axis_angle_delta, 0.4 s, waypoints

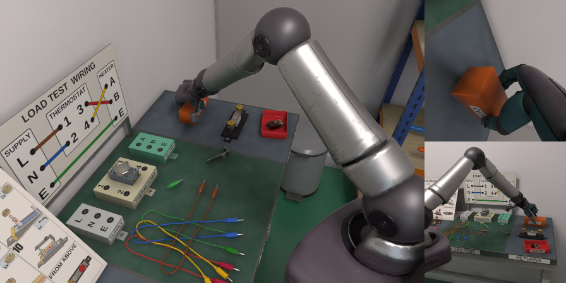R 771 -24 48, 32 -48 -82, 83 55 0, 48, tips 15 13 125, 22 77 125, 5 77 125, -9 41 57, -21 41 52. Camera -27 422 696, 62 -40 -67, -57 -82 -4

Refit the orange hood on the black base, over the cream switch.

position: -3.2 -1.9 5.0; rotation: 0.21 -0.98 0.05 0.1; gripper: 3.3; thumb: 0.4 5.2 -2.1; index: -0.2 -2.9 -0.9; middle: 0.0 -2.7 -1.1; ring: -0.1 0.1 -0.1; little: 0.0 0.0 0.0
